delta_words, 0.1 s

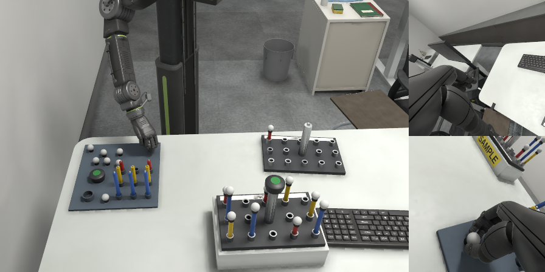R -185 936 1057, 0 100 0, 62 0 -78, 14, tips 13 26 104, 20 53 105, 5 54 104, -8 34 53, -17 33 48. L 464 344 1149, 0 100 0, -89 0 46, 81, tips 13 10 103, 18 -89 104, 3 -90 105, -11 -90 102, -24 -88 86. Base. Camera 957, 0 64 76, 100 -1 0

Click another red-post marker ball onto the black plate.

R right 1 up 16 near 12 close 14t501513496i499494498m500495498r500500498l501500499 L right 0 B500500500
